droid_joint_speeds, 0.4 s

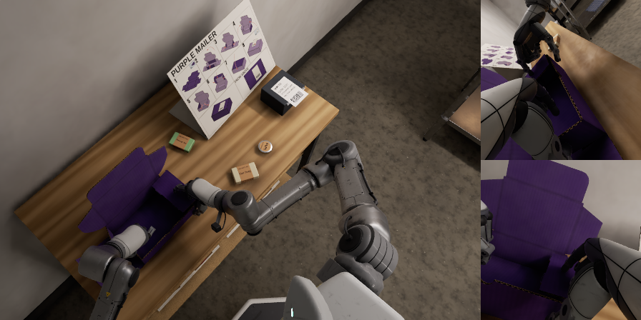R joints 33 51 -68 127 -11 -66 102, 572 -113 72, 35 33 -87, 93 -8 35, 49, tips 12 7 134, 16 97 135, 7 47 81, -11 44 71. L joints 44 43 -49 115 66 -64 -25, 587 77 53, 21 1 -98, -3 100 1, 30, tips 14 -18 123, 16 -83 124, 7 -47 80, -11 -43 71. Torso joints 784. Base. Camera 170 115 1303, 27 -33 -90, -74 -67 2

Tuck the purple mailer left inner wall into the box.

[0.00, 0.00, 0.00, 0.00, 0.00, 0.00, 0.00, 0.68, 0.000, 0.000, 0.000, 0.000, -0.006, -0.002, 0.000, 0.000, 0.000, 0.000, 0.000, 0.000, 0.17, 0.16, 0.22, -0.10, 0.60, -0.16, -0.08, 0.71, 0.000, 0.000, 0.000, 0.000, 0.000, 0.000, 0.000, 0.000, 0.000, 0.000, 0.000, 0.000, 0.000, 0.000, 0.000, 0.000]
